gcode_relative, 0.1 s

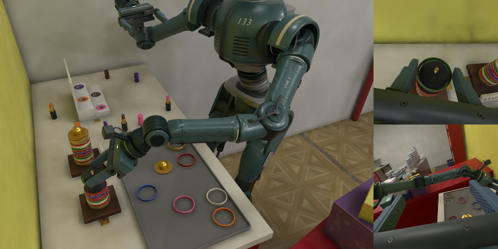R 397 -97 382, 15 99 -7, 99 -15 -8, 110. L 735 155 129, 70 -41 -58, -50 -86 0, 59. Base. Camera 890 762 703, -49 -65 -59, -80 60 0

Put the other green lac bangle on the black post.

T2 G91 G1 X0.2 Y0.1 Z-7.9 A0.0 B0.0 C0.0 S56.2
